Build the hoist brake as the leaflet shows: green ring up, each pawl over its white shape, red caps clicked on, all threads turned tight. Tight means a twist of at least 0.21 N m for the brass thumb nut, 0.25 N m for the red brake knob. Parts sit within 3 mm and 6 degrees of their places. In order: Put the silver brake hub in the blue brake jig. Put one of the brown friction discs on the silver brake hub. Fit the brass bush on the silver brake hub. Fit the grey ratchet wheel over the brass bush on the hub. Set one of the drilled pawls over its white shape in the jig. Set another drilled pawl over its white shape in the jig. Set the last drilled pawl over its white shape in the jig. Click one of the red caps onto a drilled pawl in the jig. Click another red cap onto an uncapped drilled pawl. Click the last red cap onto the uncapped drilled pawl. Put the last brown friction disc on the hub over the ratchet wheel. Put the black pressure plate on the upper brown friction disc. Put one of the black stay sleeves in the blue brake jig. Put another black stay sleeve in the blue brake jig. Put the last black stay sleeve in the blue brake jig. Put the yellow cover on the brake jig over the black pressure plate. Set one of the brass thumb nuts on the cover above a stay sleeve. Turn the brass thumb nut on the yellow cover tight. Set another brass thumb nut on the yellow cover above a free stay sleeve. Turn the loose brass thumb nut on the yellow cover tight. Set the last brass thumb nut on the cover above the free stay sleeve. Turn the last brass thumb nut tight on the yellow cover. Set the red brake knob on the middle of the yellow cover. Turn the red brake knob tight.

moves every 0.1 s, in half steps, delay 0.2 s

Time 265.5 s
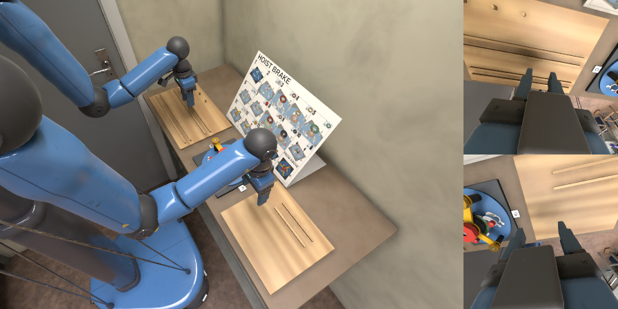C553 R510671340499600500552500415069e442633305 L450674445500600499552499414034e386633400

hold
R500498500
hold
hold
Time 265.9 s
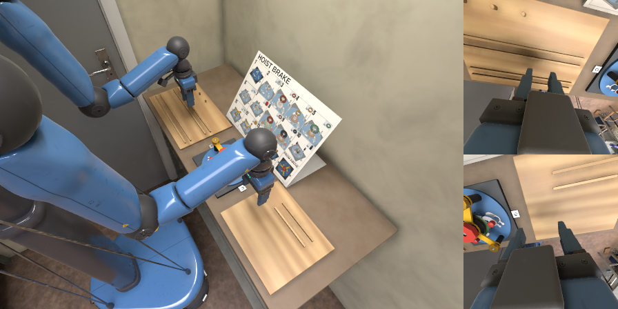C553 R511671340499600500552500415069e442633305 L450674445500600499552499414034e386633400

hold
hold
hold
hold
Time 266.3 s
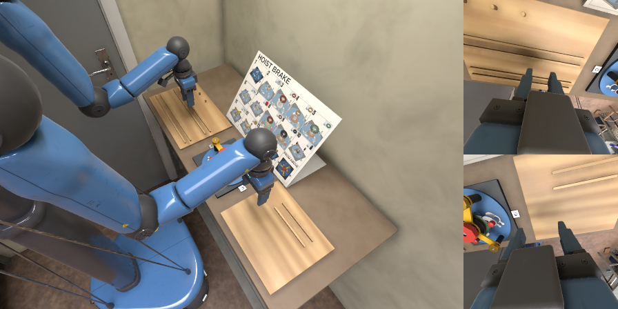C553 R511671340499600500552500415069e442633305 L450674445500600499552499414034e386633400

done
